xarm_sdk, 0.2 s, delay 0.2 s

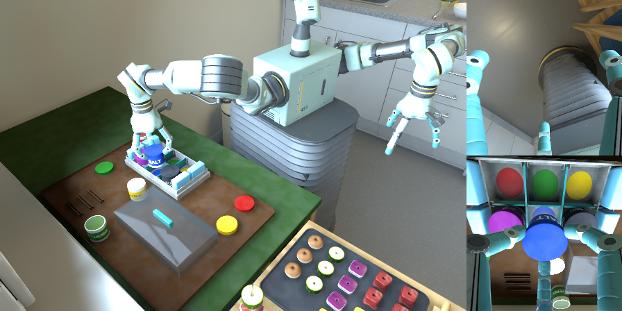R -55 -565 893, 1 3 -100, 95 -32 0, 54, tips 0 -35 146, 32 18 146, -29 17 146. L 452 -11 946, 0 0 -100, 0 -100 0, 142, tips 0 82 147, 71 -41 147, -71 -41 147. Base. Camera 756 -896 1547, -60 48 -63, 64 77 -2
right.set_servo_cartesian([-55.1, -564.9, 893.5, 179.8, -1.6, 71.4])
right.set_gripper_position(321)
right.move_thumb(0.0, -34.5, 146.2)
right.move_index(31.5, 18.2, 146.3)
right.move_middle(-29.0, 17.1, 146.1)
left.set_servo_cartesian([452.0, -11.3, 945.9, -179.9, 0.1, 0.0])
left.set_gripper_position(850)
left.move_thumb(0.0, 82.0, 146.6)
left.move_index(71.1, -41.0, 146.5)
left.move_middle(-71.1, -41.0, 146.5)
base.move(0.0, 0.0, 0.0)

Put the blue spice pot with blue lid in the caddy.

right.set_servo_cartesian([-55.0, -564.9, 848.1, 180.0, -2.1, 71.4])
right.set_gripper_position(232)
right.move_thumb(0.0, -24.0, 143.0)
right.move_index(16.6, 8.2, 141.3)
right.move_middle(-16.3, 9.5, 141.5)
left.set_servo_cartesian([452.1, -11.3, 945.9, -179.9, 0.2, 0.0])
base.move(0.2, -0.1, 0.0)
